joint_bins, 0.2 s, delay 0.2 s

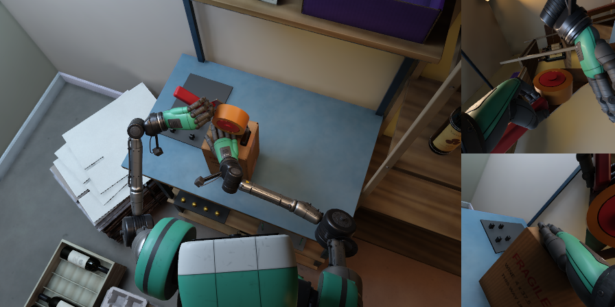R joints 57 -2 -81 91 5 -67 61, 435 240 207, 33 17 -93, 78 51 37, 31, tips 56 104 74, 27 144 96, 4 154 101, -18 147 96, -40 123 86. L joints 9 33 26 113 108 -72 -107, 474 281 414, 88 -37 -28, 24 89 -39, 14, tips 23 -29 124, 21 -62 127, 5 -55 125, -12 -48 120, -27 -54 109. Torso joints 355. Base. Camera -35 -68 1448, 34 20 -92, 34 -94 -8

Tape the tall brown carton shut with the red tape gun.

128 130 130 137 131 125 126 68 128 128 128 129 127 129 128 127 128 128 128 128 128 128 128 128 128 128 129 128 128 128 0 128 128 128 128 128 128 128 128 128 128 128 128 128 128 128 128 128 128 128
